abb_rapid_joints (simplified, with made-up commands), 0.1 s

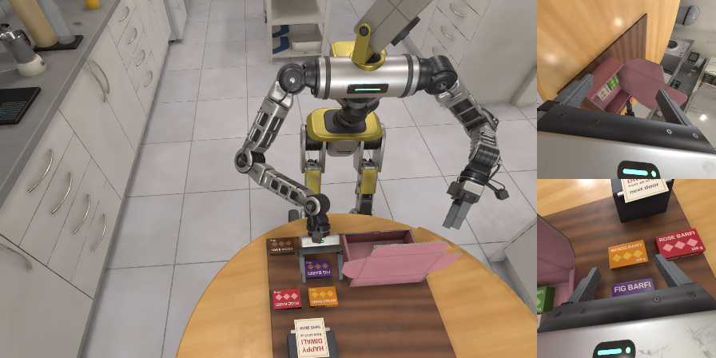R joints 29 31 -49 103 6 -64 -130, 549 -145 815, 76 6 -65, 8 -100 0, 96. L joints -3 48 -2 130 53 -57 -90, 442 220 921, 69 -44 -57, 48 -30 82, 110. Torso joints 390. Base. Camera 901 -267 1702, -63 -3 -78, -1 100 -3
T_ROB_R: MoveAbsJ [29.4,31.1,-48.6,102.6,6.1,-63.6,-129.9], v10, fine, tool0;
T_ROB_R: g_MoveTo 96.1;
T_ROB_L: MoveAbsJ [-3.0,48.0,-1.7,130.4,52.7,-57.0,-89.7], v10, fine, tool0;
T_ROB_L: g_MoveTo 110.0;
Set_torso [390.2];
Set_base [0.0,0.0,0.0];

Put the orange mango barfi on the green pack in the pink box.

T_ROB_R: MoveAbsJ [30.8,29.2,-49.1,97.9,5.2,-61.3,-130.1], v200, fine, tool0;
